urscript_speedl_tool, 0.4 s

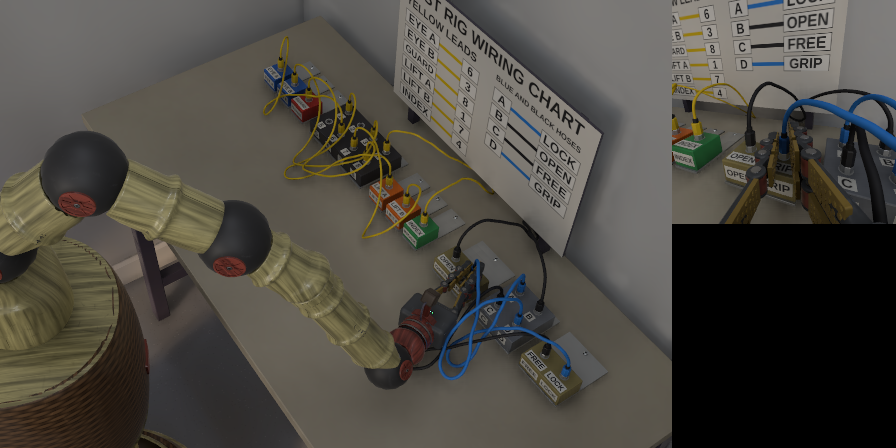R 263 1433 1043, 59 12 80, 80 -3 -60, 13. Base. Camera 1502, 1 78 63, 100 -1 0

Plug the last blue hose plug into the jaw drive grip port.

speedl(in_tool([0.003, -0.001, -0.002, 0.00, 0.00, 0.00]), a=5)
rq_move(207)
set_base([0.000, 0.000, 0.000])
